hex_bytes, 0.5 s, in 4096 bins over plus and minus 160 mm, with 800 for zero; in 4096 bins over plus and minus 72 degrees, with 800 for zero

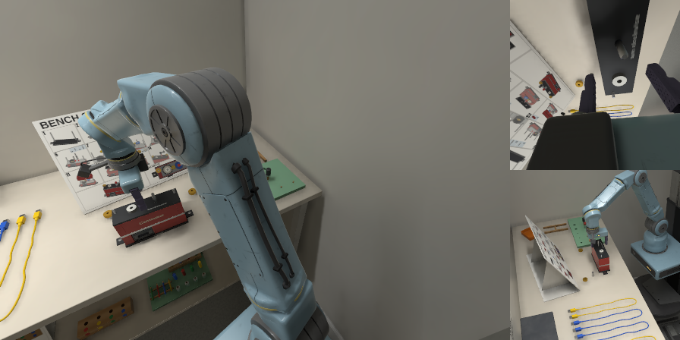R -320 414 423, -1 100 1, 50 1 -86, 66. Base. Camera 550, 0 64 77, 100 0 0

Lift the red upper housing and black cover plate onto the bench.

83D8278307FE80781014F800800800
